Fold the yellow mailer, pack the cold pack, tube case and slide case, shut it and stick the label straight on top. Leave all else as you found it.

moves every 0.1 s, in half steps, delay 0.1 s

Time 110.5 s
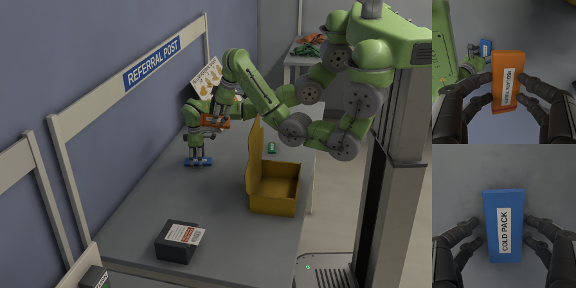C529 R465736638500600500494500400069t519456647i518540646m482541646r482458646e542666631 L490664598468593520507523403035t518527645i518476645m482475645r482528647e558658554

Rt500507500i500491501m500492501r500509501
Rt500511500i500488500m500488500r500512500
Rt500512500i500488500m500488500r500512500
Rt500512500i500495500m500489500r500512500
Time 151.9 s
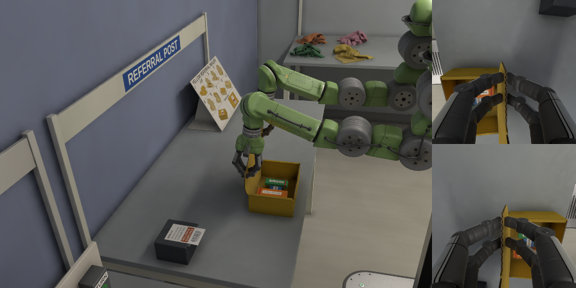C529 R535690614489599503596511473000t518493644i518506644m482507644r482494645e616647598 L514690542488599504405488527000t518507645i518494645m482494645r482506645e593644512

Rm500475485
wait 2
R508498497499516503500 L508498497502484499500
R513498495497536503500 L514498497504464499500
R520496491496556501500 L521498499504446501500e511508501
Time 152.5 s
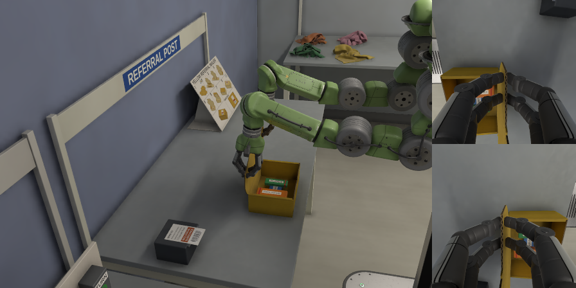C529 R535690613488599503593512465000t518493644i518506644m482507644r482494645e617648598 L515690542488599503403488519000t518507645i518494645m482493645r482506645e593645512

R523496486496570501500 L527498499504430501500e517506500
R523498481496576499500e502508495 L528498503503422497500e510510505
R520498478495578498500e499498496 L528498507504422494500e501510510
R513498476495578498500 L524500513504422494500
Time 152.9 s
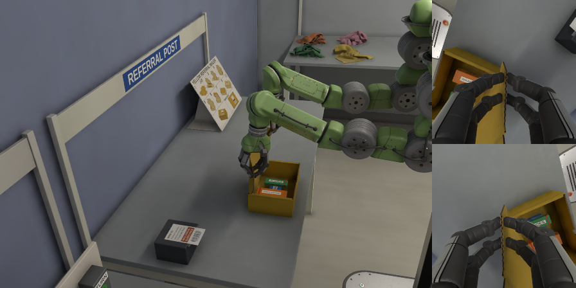C529 R540690611491599506563511423000t518492644i518505644m482507644r482494645e619650596 L520690542488599500406489467000t518507645i518494645m482493645r482506645e597647513

R510500475492580496500 L522500516504422492500
R508500474490580497500 L520500516506422492500
R508498474489576499500 L519500519508422493500
R508500474489572504500 L519500519512426498500
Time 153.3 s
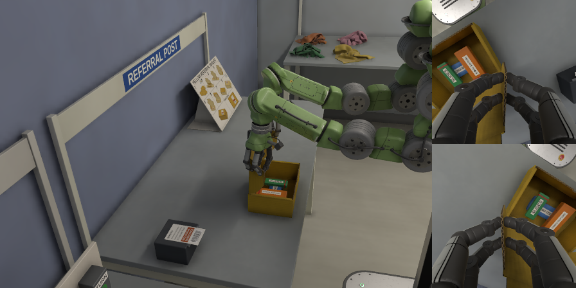C529 R542690606496600505508505400000t518493644i518506644m482507644r482494645e618652594 L525690545494600498440495420000t518507645i518494645m482493645r482506645e596649515

R510502475491566510500 L522502516514434504500
R522506478496548518500e539542491 L530508507513454514500e509520497
R533512480502528531500 L538514500514472527500
R543520483507510540500 L547522490514488542500
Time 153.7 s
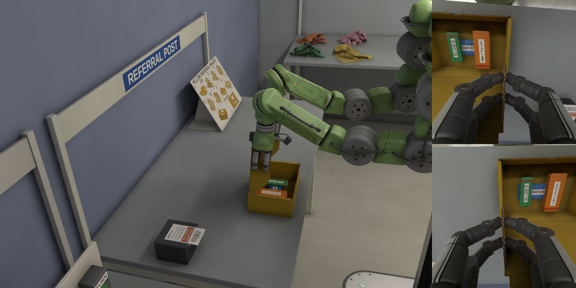C529 R544692601487599504466499406000t518493644i518506644m482507644r482494645e627662592 L529691548488599504478501402000t518507645i518494645m482493645r482506645e605657512

R550528485514500546500 L552530484514500548500
R549536487517496549500 L548536486511504549500
R543542489517494549500 L543542485509506552500
R537546491519492548500 L538546487509510552500
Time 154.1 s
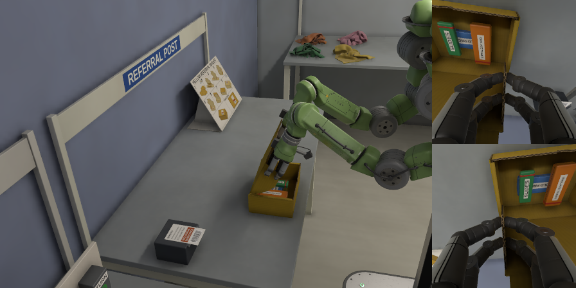C529 R554698598454588513466497406000t518493644i518506644m482507645r482494645e655679589 L538698545454588512479503402000t518507645i518494645m482493645r482506645e631675499

R536550494523490549500 L533550486508510552500
R532554495521492550500 L528552488508508554500
R526554495519494548500 L524552490509506552500
R520548495514496540500 L519546493509504544500
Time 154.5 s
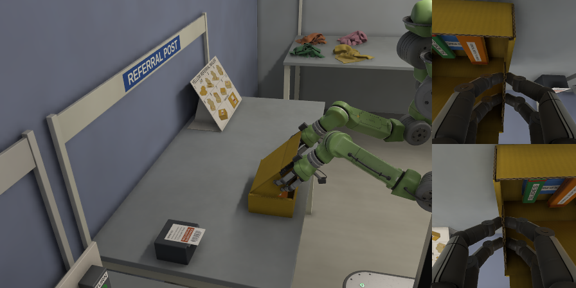C529 R560708597426563522472500404000t518493644i518506644m482507645r482494645e684684591 L544708543425563521473500404000t518507645i518494645m482493645r482506645e654681483

R512538498510498528500 L511536496507502532500t500482490m500528483r500474485
R506524498506498517500 L506520498504502518500
L502508499
Lr500473483
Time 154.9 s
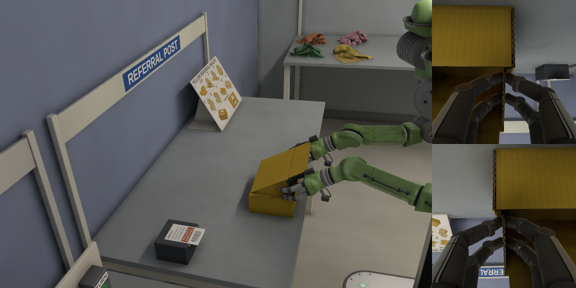C529 R562712597415547524473500404000t518493644i518506644m482507644r482494645e691684593 L546713542415547525471499404000t518507645i518494645m482493645r482506645e658681478

L498506501500500500500
Rt500512494i500482491m500480489r500520489
R500508500t500504498i500493497m500493497r500507497
R503506501t500499500i500501500m500501500r500499500
R503506501t500499500i500501500m500501500
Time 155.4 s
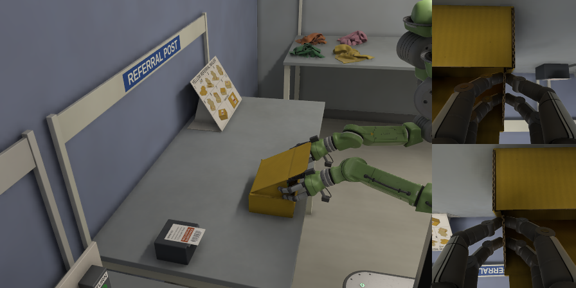C529 R562712596415547524473500404000t518492644i518507644m482508645r482492645e692684593 L546713542415547525471499404000t518507645i518494645m482493645r482506645e659681478

R504504501t500499500i500501500m500502500r500499500
R520492495t500498500i500502500m500502500r500499500
R538476493505500496500t500494500i500507500m500507500r500493500
R551464506518502483500t500486501i500514501m500513501r500484500
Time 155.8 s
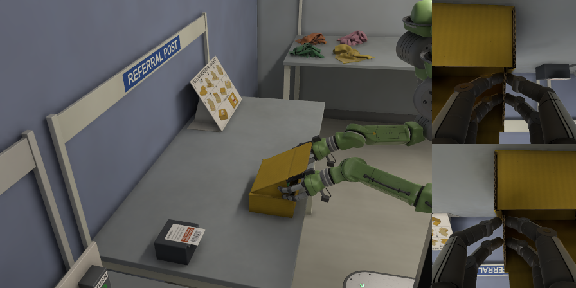C529 R567710596416548524474502404006t518489644i518511645m482511645r482489646e695682595 L546713543415547525471499404000t518507645i518494645m482493645r482506645e659681478

R554460528533504467500t500487502i500514502m500513501
R540472560546504455500m500510501r500490501
R521480584547504448500m500505501r500497501 Lm499529482
R503452569520504447500t500493500i500507500m500507500r500494500
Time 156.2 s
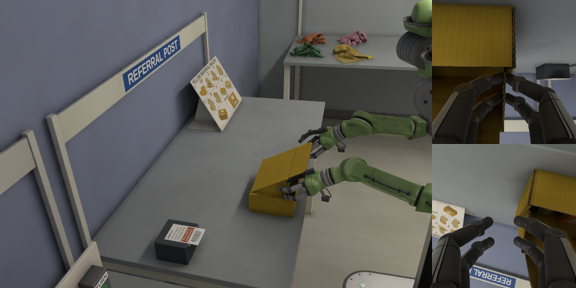C529 R576704608433561542478538410032t518476646i518524646m482524646r482475646e693680594 L547712543415547525471499404000t518507645i518494645m482493645r482506645e659681478

R491414535486504448500t500488500i500512500m500512500r500489500e376484467 Le500502500
R486402496472502448500t500486500i500515500m500514500r500485500
R486410467468500450500r500489500
R488436436466500450500m500506500
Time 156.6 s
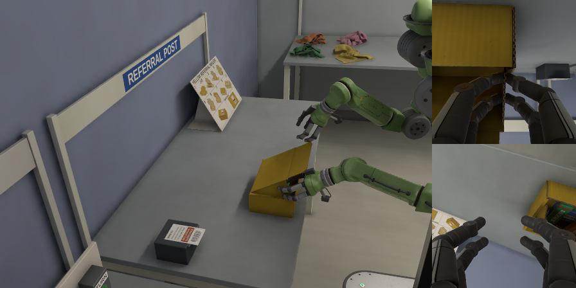C529 R575687608461587531490529405060t518462646i518538647m482537647r482462647e665673589 L546713543415547525471499404000t518507645i518494645m482493645r482506645e659681478

R493462412467500454500 Lt501483491i499527484r499473483
R499488401479500469500
R503510404488500485500 Lt501487494i499521489m499523487r499479488
R504524425 L501506497t500495498i500508497m500508497r500492497
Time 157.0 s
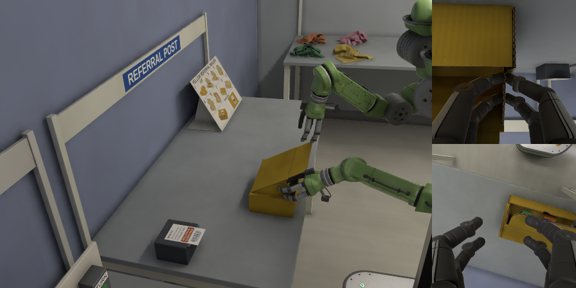C529 R575684588483597516495515401063t518461646i518540647m482540647r482460646e652660587 L546712543415547525471499404000t518507645i518494645m482493645r482506645e659681478

R504528450e504508492 Lt500501500i500499500m500499500r500501500e502502499
R504520475e506504498 L503504497t500501500i500499500
R504512492e504502501 L508502497t500502499i500499499m500499499r500501499
R502506499e503502501 L521490493t500502499i500499499m500499499r500502499
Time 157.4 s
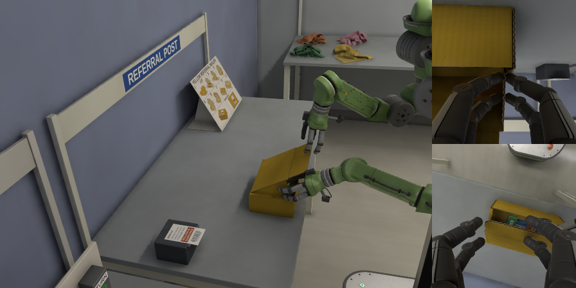C529 R576688581484597515495515401063t518461646i518540647m482540647r482460646e653661587 L547713542415547525471499404002t518509645i518492645m482491646r482508646e659681477

R504504501 L535476486496500499500t500506500i500494500m500494500r500507500
R504504501 L542462469477500495500t500512502i500485501m500487501r500514501
R506504498 L535460448454502490500t501513502i500485501m500486501r500515501
R504504499 L505470428438502486500i500489501m500489500
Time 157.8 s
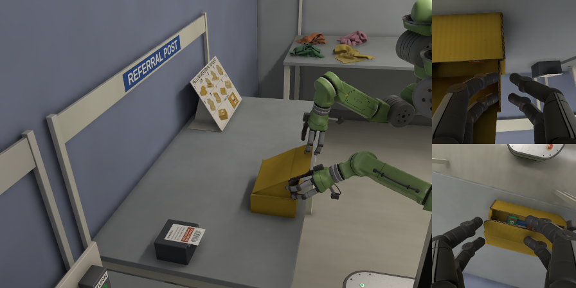C529 R576689581484598515495514401063t518461646i518540647m482540647r482460646e654662587 L555706535417553517470484406025t518520646i518480646m482480647r482520646e662677471

R504506499m500501500 L468486420433502483500t500502500i500498500m500497500r500502500
R504508501 L430504450456508477500t500505500i500495500m500495500r500505500
R504510501 L400514486484512472500t500510500i500490500m500491500r500510500
R504512501501500502500 L385514504498514469500t500515500i500485500m500485500r500515500
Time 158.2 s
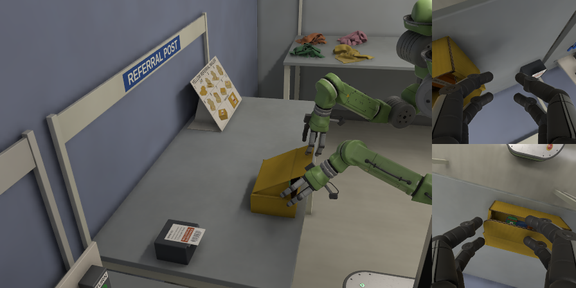C529 R577691581484598515495514401063t518461646i518540647m482540646r482460646e655663587 L542707524428569503460461417040t518528647i518472646m482472647r482528646e653679486

R506514500 L383512511500516470500t500517500i500483500m500483500r500517500
R509518497501500502500 L386510514502516470500t500517500i500482500m500482500r500518500
R511522496501500504500e518516504 L388512518502516470500t500517500i500482500m500482500r500519500
R514526497502500506500e523516505 L388512524500516470500t500517500i500481500m500482500r500519500
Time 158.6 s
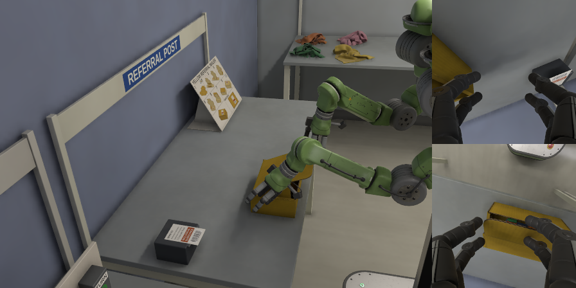C529 R579694580481597515495515401063t518461646i518540647m482540646r482460646e658667587 L517711528447584511442473423083t518550647i518451647m482451647r482549647e622677499

R514530497502500506500 L392512529500516470500t500516500i500482500m500482500r500518500e349444533
R513530495501500504500m500501501 L400510537501514472500t500518500i500482500m500482500r500518500e358426530
R512530498501500504500e509508501 L412512545502514474500t500511501i500487500m500486500r500513500e363422533
R510530499502500506500m500502501 L446516570502514474500t500507500
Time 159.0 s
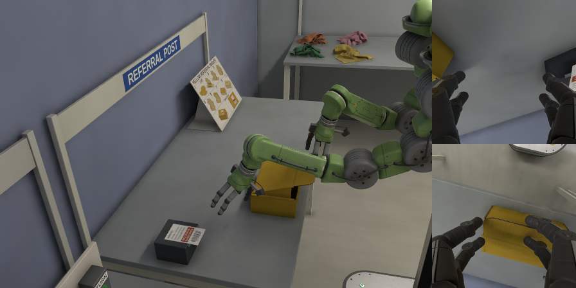C529 R581700580478596516494515401063t518461646i518540647m482539647r482460646e662670588 L497714534465592516430486430124t518570647i518430647m482430647r482570647e597667505

R510532499502500506500 L484516594502514474500m500498500
R510532499502500506500 L517514604500510483500
R510532499502500506500 L535514608500504494500
R508532499502500506500m500501500 L545516605
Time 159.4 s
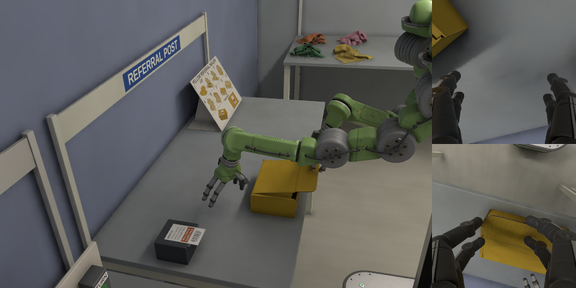C529 R582708579474595518493517402064t518461646i518540647m482540647r482460646e668674590 L496718557482597519423499436126t518574647i518426647m482426647r482574647e579654517

R506532498502500506500 L549512599
R504532499502500506500 L550510576
R504532499501500504500m500501499 L546506548
R502520499m500500499 L531500523
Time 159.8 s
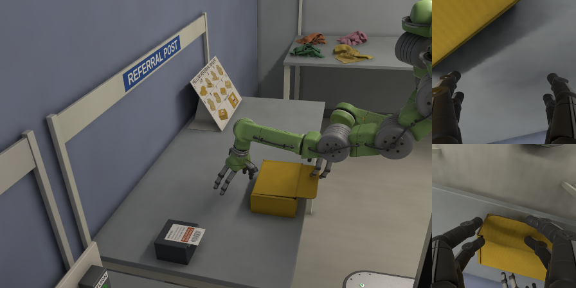C529 R583715579470594519492518402063t518461646i518540647m482541647r482460646e672677591 L506720574482597519423498436126t518574647i518426647m482426647r482574647e585657524

R501508497501500502500
hold
hold
Rm500501501
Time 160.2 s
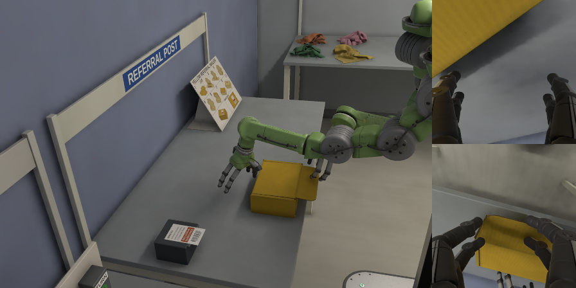C529 R583716579469593519492517402063t518461646i518540647m482540646r482460646e672678592 L508720575482596519423498436126t518574647i518426647m482426647r482574647e586657525

hold
hold
Rm500501501 L500498500
hold
Rm500501501
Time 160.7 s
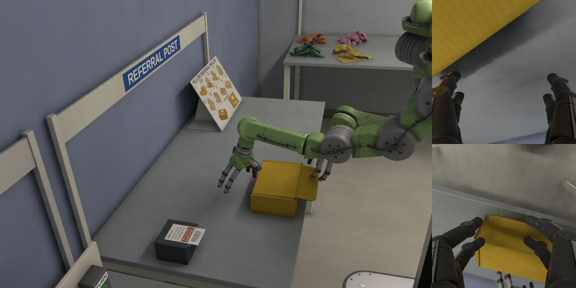C529 R583716579469593519492517402063t518461646i518540647m482540646r482460646e672678592 L507720575482596519423499436126t518574647i518426647m482426647r482574647e586657525

hold
hold
R511518501510500530500 L510500499
R516534499519502561500 L516500497
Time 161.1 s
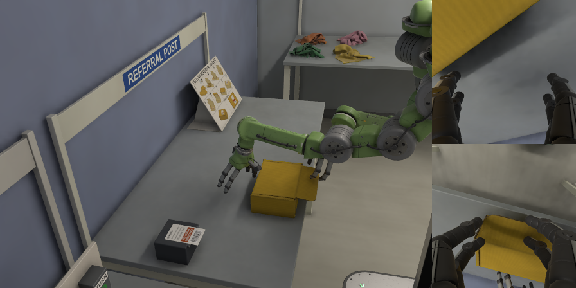C529 R583717579461590522490519402064t518461646i518540647m482540647r482460646e677679594 L508720575482596519423499436126t518574647i518426647m482426647r482574647e586658525

R513538500518500566500m500501501
R499538503518498557500
R489538504514500546500
R482536504511500538500 L499502498i500498499
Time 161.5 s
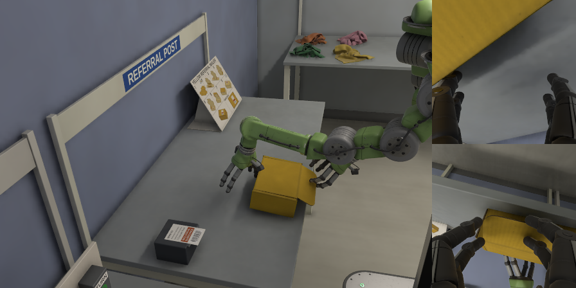C529 R582724580428562531480524405064t518460646i518540647m482539647r482460646e688681607 L509720575482596519423498436126t518574647i518429648m482426647r482574647e587658524

R480528505511500532500m500503501
R482520504511500526500 Li500496498
R487512505508500518500 Li500495498
R491506503506500511500m500505501
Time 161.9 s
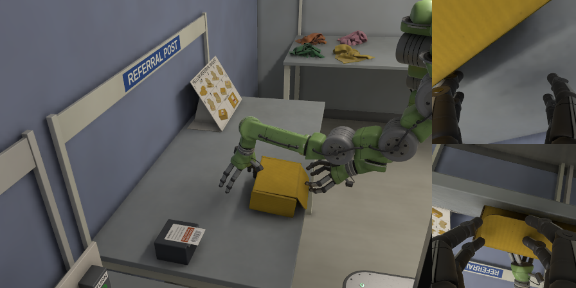C529 R579727580416544533476525406064t518460646i518540647m482538646r482460646e688682609 L509720575482596519424499435126t518574647i518430648m482426647r482574647e587658524

R498500501m500506501 Li500493497
R506496498 Li500492497
R511494496m500506501 Li500491496
R515492495m500507501
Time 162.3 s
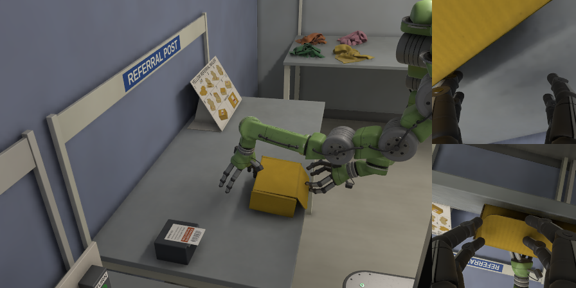C529 R580727580415542533476526406064t518460646i518540647m482538647r482460646e688682609 L509720575482596519424499435126t518574647i518428648m482426647r482574647e587658524

Li500492497
Li500494497
hold
Rm500505500
L504500499
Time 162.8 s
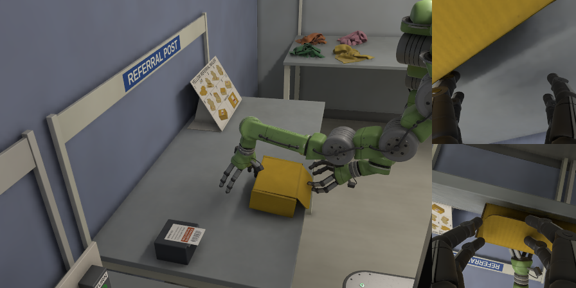C529 R581726580416542534476526407064t518460646i518540647m482540647r482460646e688682611 L509720575482596519424498435126t518574647i518425646m482426647r482574647e587658524

L502506499
L502512499
L504520499i500496498
R500500500m500504500 L504526499
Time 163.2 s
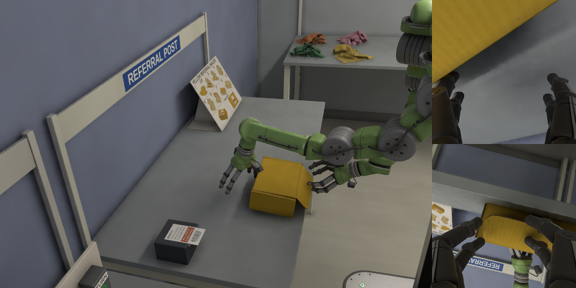C529 R581726580416542534475526406064t518460646i518540647m482541647r482460646e687682611 L509723575482596519424499435126t518574647i518424646m482426647r482574647e587659524

Rm500503500 L504524499i500497499
L503518497
hold
Rm500502500 L504504499i500498500
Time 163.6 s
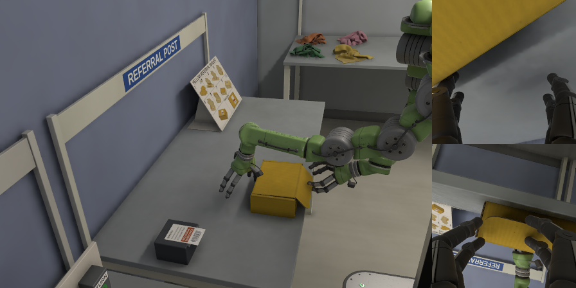C529 R581726580415542533476525406064t518461646i518540647m482541646r482460646e688682611 L509726575482597519424499435126t518574647i518424646m482426647r482574647e586659524

hold
Li500500499
R500500500502502499500m500501501 Li500501500
R494494496503502501500
R489488493503502503500
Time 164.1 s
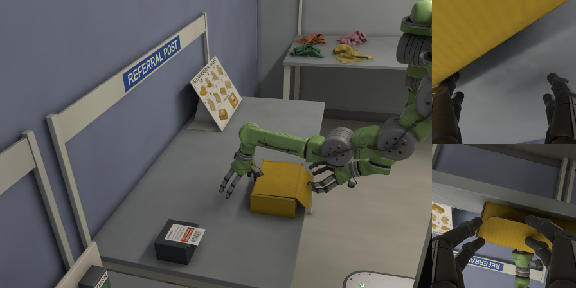C529 R581726580415541534475526407064t518461646i518540647m482542646r482460646e687682611 L509726575482597519424499435126t518574647i518425646m482426647r482574647e586659524

R486476496m500501501 Li500500499
R484464501m500501501 Li500499499
R482452504501502504500
R480446505m500501501 Li500494498
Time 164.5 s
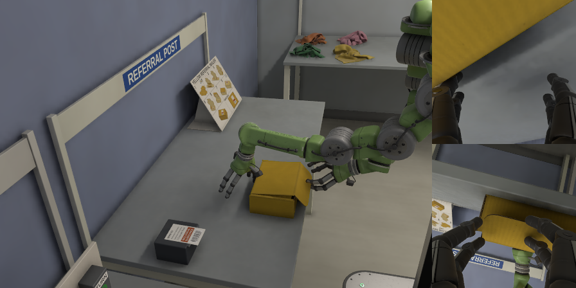C529 R579721579415540534475526407064t518461646i518540647m482541646r482460646e688682610 L508726575482597519424499435126t518574647i518430648m482426647r482574647e586659525

R476446504502502506500
R473448507502502506500m500501501 Li500493497
R473454507502504506500m500501501
R473466507502504506500 Li500494497
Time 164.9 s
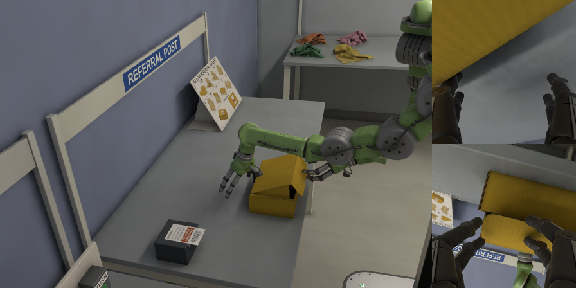C529 R575711580414538534475526407064t518461646i518540647m482540647r482460646e688681608 L508726575482597519424499435126t518574647i518428648m482426647r482574647e586659525

R475478507501502502500i500499500 Li500494497
R479486505 Li500494497
R487492505
R494496502
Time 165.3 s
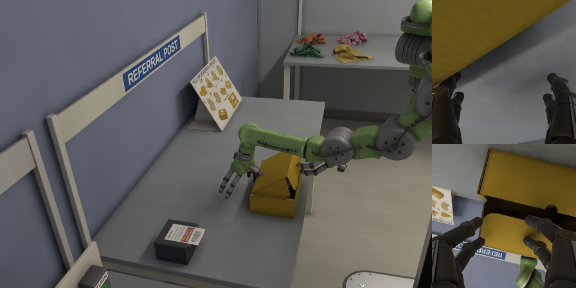C529 R570706582413536534474526407063t518461646i518540647m482539647r482460646e687682605 L508726575482597519424499435126t518574647i518426646m482426647r482574647e586659525

Ri500501500
Rm500503500
R496498501503500497500
R489494504516494490500
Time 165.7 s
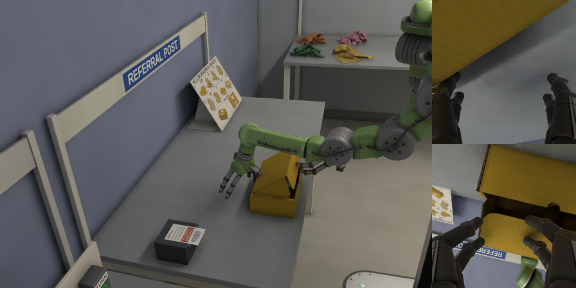C529 R570706582413537534475527407064t518461646i518540647m482539646r482460646e687682604 L508726575482597519424499435126t518574647i518426646m482426647r482574647e586659525

R480488509533486484500 Li500495498
R479480507552476480500m500504501
R482474502567470479500
R484474497573468479500
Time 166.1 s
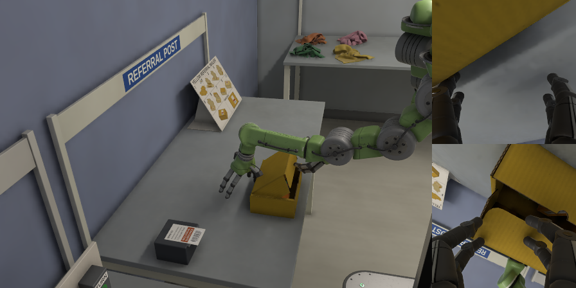C529 R566702583413536532495560420064t518461646i518540647m482539646r482460646e687681602 L508726575482597519424499435126t518574647i518425646m482426647r482574647e586659525

R483476493575466478500
R479478488570464471500m500504501
R475478488563464463500
R475486494538472457500
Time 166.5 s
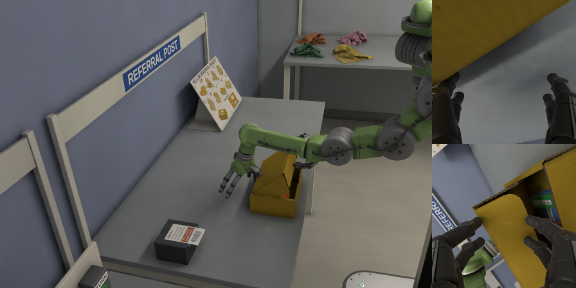C529 R562697581413540528529588462064t518460646i518540647m482541647r482460646e684680599 L508726575482597519424499435126t518574647i518425646m482426647r482574647e586659525

R478494499513482453500 L504500499i500497499
R479498501503488453500
R479498501500488451500
R481502500496490453500m500499500
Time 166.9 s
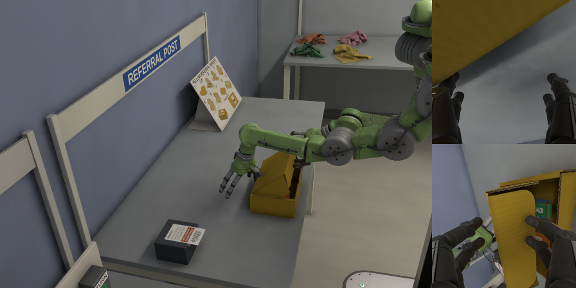C529 R558698580429567521562574472064t518460646i518541647m482544647r482460646e672677592 L509726575482597519424499435126t518574647i518424646m482426647r482574647e586659524

R484506501492494454500i500499500 Li500499499
R484508501491494455500m500497499
R484508501491494455500
R485508501491494455500m500497499
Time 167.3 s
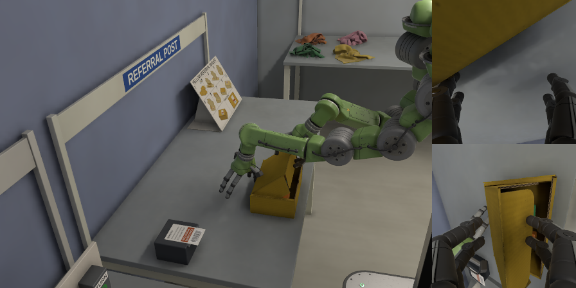C529 R555701580455589513584546472065t518460646i518541646m482542646r482460646e654671587 L509726575482597519424499435126t518574647i518426646m482426647r482574647e587659524

R488510502489494455500m500497500
R488510502489496457500i500498500 Li500498500
R490512501491496461500m500497500
R501516497495498479500i500497500 Li500499500
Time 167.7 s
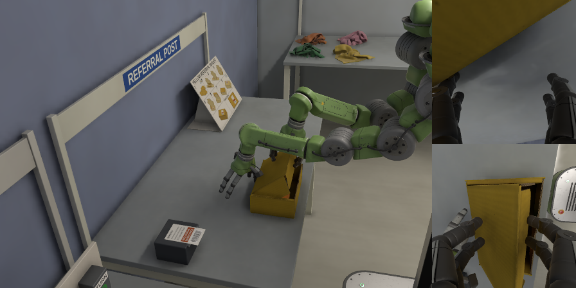C529 R553704581486599504595515473065t518460646i518542646m482542646r482460646e636663586 L509726575482597519424499435126t518574647i518424646m482426647r482574647e587659524

R511520496i500496500m500496500
R520522495500500506500 Li500501500
R520524495501500510500m500496501
R520526495503500509500i500495501 Li500500499
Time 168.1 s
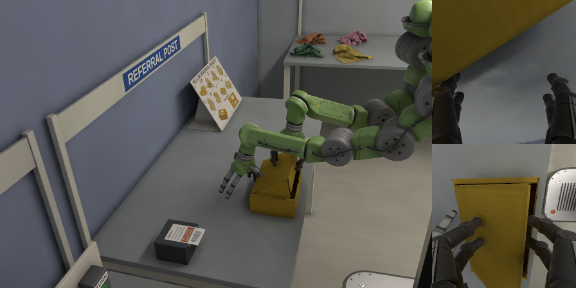C529 R556709580484599504595516473067t518459646i518542646m482541647r482458646e640666586 L509727575482597519424499436126t518574647i518427647m482426647r482574647e587659524

R518526496i500497500m500497500
R516520497496500489500t500501500i500499500m500499499r500502500
R509512497492500471500t500501500i500501499m500501499r500501500 L499496498
R496508501489500457500t500501500 L488480496i500498499
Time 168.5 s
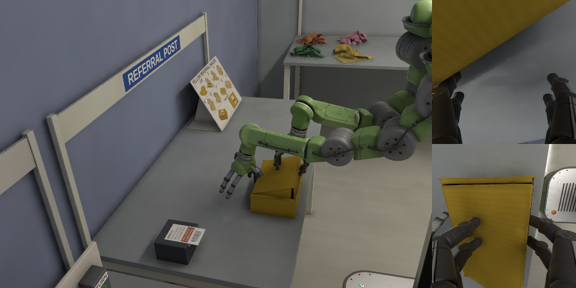C529 R559712579491600503596510473070t518457646i518543647m482542646r482455646e639666586 L509726575482596519423499436126t518574647i518426646m482426647r482574647e587659524

R483506506486500454500 L475460488
R479508505492500477500i500498500m500498500 L475440460
R480514505502500506500 L483428434i500500501
R491514503508500523500 L497438431i500501501
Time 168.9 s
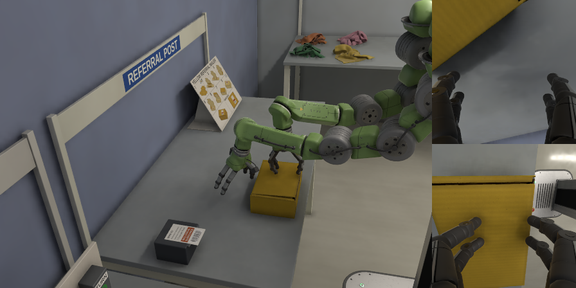C529 R554715580507600498596492473068t518459646i518543646m482542646r482460646e627661587 L503715567482596519423499436126t518574647i518425646m482426647r482574647e585657521

R496506501508500529500t500499500 L504458444
R501502502505500520500r500497501 L504480469
R501500502503500508500
Rr500499500
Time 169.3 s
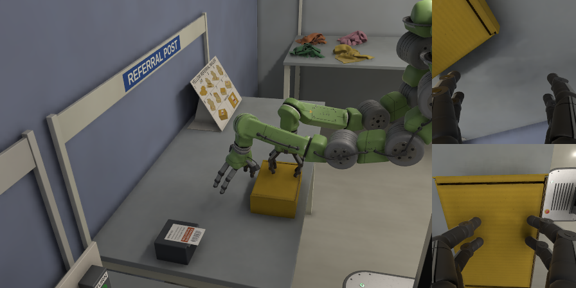C529 R554715580494600502596506473068t518458646i518543646m482542646r482457647e633665586 L504709559482596520423498436126t518574647i518426647m482426647r482574647e586657517

R498502501i500499500r500501500
hold
L504496499
L506494498
